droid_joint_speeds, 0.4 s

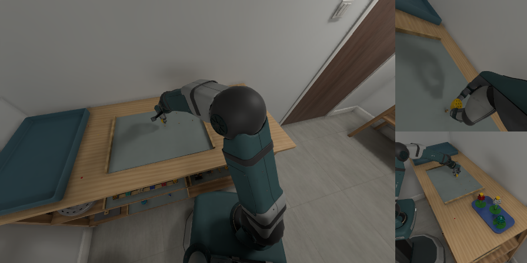R joints -43 27 99 18 0, 496 427 59, 0 0 -100, 73 68 0, 8, tips 15 31 124, 16 64 125, 7 44 67. Torso joints 492. Camera 14 181 615, 60 6 -80, 10 -99 0

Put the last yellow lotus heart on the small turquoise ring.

[0.01, -0.07, -0.02, 0.09, 0.01, 1.00, 0.000, 0.000, 0.000, 0.000, 0.000, 0.000, 0.000, 0.000, -0.004, 0.000]
